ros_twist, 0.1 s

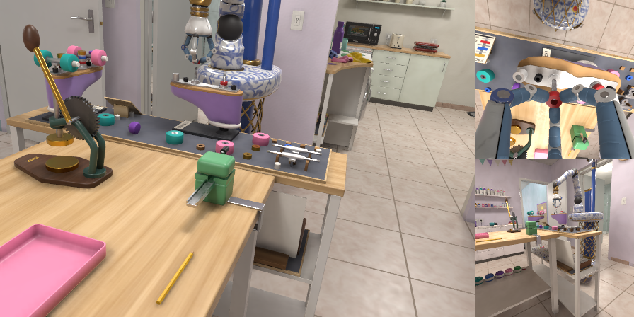R 440 27 1031, 2 1 -100, 29 96 1, 19, tips 0 -18 132, 15 8 132, -15 8 132. Base. Camera 1644 563 1246, -88 -26 -39, -32 94 10

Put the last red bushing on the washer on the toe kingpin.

twist: {linear: {x: 0.001, y: 0.001, z: -0.026}, angular: {x: 0.00, y: 0.00, z: 0.00}}
gripper: {position: 0.004}
thumb: {thumb_x: 0.000, thumb_y: 0.000, thumb_z: 0.000}
index: {index_x: 0.000, index_y: 0.000, index_z: 0.000}
middle: {middle_x: 0.000, middle_y: 0.000, middle_z: 0.000}
cmd_vel: {linear: {x: 0.000, y: 0.000}, angular: {z: 0.00}}
